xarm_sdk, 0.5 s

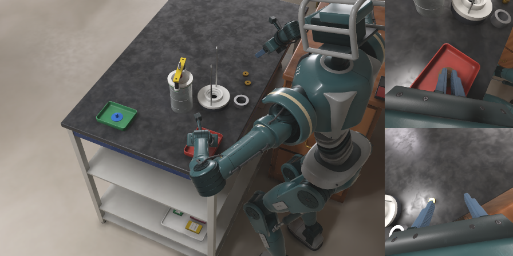R 458 -232 114, 58 0 -81, 0 -100 0, 71. L 353 265 28, 39 -45 -80, -76 -65 0, 10. Base. Camera -422 1081 1415, 47 -46 -76, -72 -69 -3
right.set_servo_cartesian([457.6, -231.7, 114.4, -179.8, -35.7, -0.4])
right.set_gripper_position(551)
left.set_servo_cartesian([352.7, 265.5, 27.5, -179.7, -36.4, -49.6])
left.set_gripper_position(81)
base.move(0.0, 0.0, 0.0)

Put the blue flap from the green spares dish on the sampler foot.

right.set_servo_cartesian([457.7, -231.6, 114.4, -179.8, -35.7, -0.4])
left.set_servo_cartesian([351.8, 266.7, 25.5, -179.6, -36.4, -49.7])
left.set_gripper_position(214)
base.move(-0.1, -0.1, 0.0)
